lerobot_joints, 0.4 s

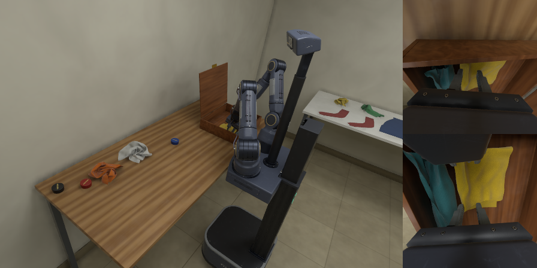R joints 18 24 -14 127 -24 8 -99, 368 -350 64, 25 1 -97, 97 0 25, 30. L joints -61 67 -9 90 -18 19 -19, 368 -247 63, 25 -27 -93, 97 1 25, 32. Torso joints 593. Base. Camera -253 1179 1006, 44 -71 -55, -81 -58 11
{"right_j1.pos": 17.9, "right_j2.pos": 24.1, "right_j3.pos": -14.1, "right_j4.pos": 126.8, "right_j5.pos": -24.4, "right_j6.pos": 7.9, "right_j7.pos": -98.8, "right_grip.pos": 27, "left_j1.pos": -60.8, "left_j2.pos": 67.2, "left_j3.pos": -8.7, "left_j4.pos": 89.8, "left_j5.pos": -18.2, "left_j6.pos": 19.3, "left_j7.pos": -19.5, "left_grip.pos": 29, "t1.pos": 592.6, "forward.pos": 0.0, "left.pos": 0.0, "turn_left.pos": 0.0}

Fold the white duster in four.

{"right_j1.pos": 16.3, "right_j2.pos": 18.1, "right_j3.pos": -12.5, "right_j4.pos": 125.9, "right_j5.pos": -24.0, "right_j6.pos": 16.9, "right_j7.pos": -98.1, "right_grip.pos": 30, "left_j1.pos": -58.8, "left_j2.pos": 62.3, "left_j3.pos": -6.3, "left_j4.pos": 90.5, "left_j5.pos": -17.7, "left_j6.pos": 24.4, "left_j7.pos": -21.4, "left_grip.pos": 29, "t1.pos": 592.6, "forward.pos": 0.0, "left.pos": 0.0, "turn_left.pos": 0.0}
